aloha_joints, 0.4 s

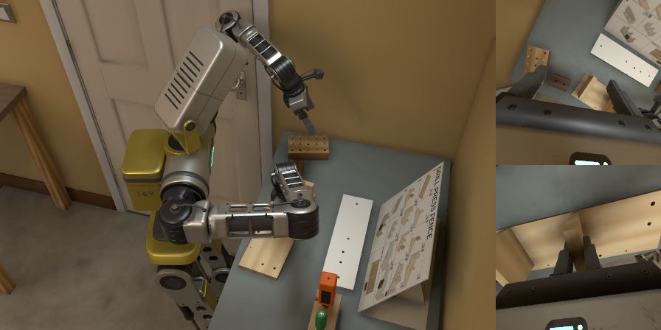R joints 94 4 -114 106 -93 66 123, 315 33 88, 0 0 -100, -37 -93 0, 17. L joints 140 66 -122 131 -88 77 62, 398 249 320, 43 0 -90, 0 -100 0, 104. Torso joints 470. Base. Camera 302 -1019 1445, -6 69 -73, 100 4 -5
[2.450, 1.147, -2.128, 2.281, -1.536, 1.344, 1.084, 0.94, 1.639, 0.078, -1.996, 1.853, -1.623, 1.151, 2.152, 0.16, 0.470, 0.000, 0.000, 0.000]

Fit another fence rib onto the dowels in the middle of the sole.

[2.449, 1.147, -2.129, 2.277, -1.535, 1.343, 1.080, 0.94, 1.622, 0.073, -2.011, 1.841, -1.641, 1.138, 2.155, 0.00, 0.469, 0.000, 0.000, 0.000]
